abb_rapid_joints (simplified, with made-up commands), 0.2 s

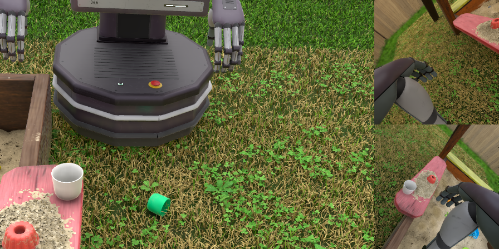R joints -18 22 -30 118 -20 3 6, 593 -327 588, 0 0 -100, 100 0 0, 114, tips 15 -24 137, 21 109 141, 4 109 141, -13 110 136, -28 111 118. L joints -47 43 -44 103 2 11 11, 661 143 608, 0 0 -100, -100 0 0, 114, tips 15 24 137, 21 -109 141, 4 -109 141, -13 -110 136, -28 -111 118. Torso joints 175. Camera 1827 -153 1204, -81 17 -56, 14 99 10
T_ROB_R: MoveAbsJ [-18.4,22.3,-30.3,117.9,-19.6,3.0,6.4], v10, fine, tool0;
T_ROB_R: g_MoveTo 114.2;
T_ROB_R: Set_thumb [15.1,-24.4,137.4];
T_ROB_R: Set_index [21.1,109.2,140.6];
T_ROB_R: Set_middle [3.9,109.5,140.5];
T_ROB_R: Set_ring [-12.6,110.0,135.9];
T_ROB_R: Set_little [-28.1,111.1,118.2];
T_ROB_L: MoveAbsJ [-47.3,42.5,-44.1,103.4,2.4,10.9,11.0], v10, fine, tool0;
T_ROB_L: g_MoveTo 114.2;
T_ROB_L: Set_thumb [15.0,24.4,137.4];
T_ROB_L: Set_index [21.1,-109.2,140.6];
T_ROB_L: Set_middle [4.0,-109.3,140.5];
T_ROB_L: Set_ring [-12.6,-110.0,135.9];
T_ROB_L: Set_little [-28.1,-111.1,118.1];
Set_torso [174.9];

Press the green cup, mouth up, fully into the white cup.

T_ROB_R: MoveAbsJ [-18.3,22.3,-30.2,117.8,-19.6,3.1,6.4], v10, fine, tool0;
T_ROB_L: MoveAbsJ [-47.2,42.5,-44.0,103.3,2.4,11.0,10.9], v10, fine, tool0;
T_ROB_L: Set_middle [4.0,-108.3,140.5];
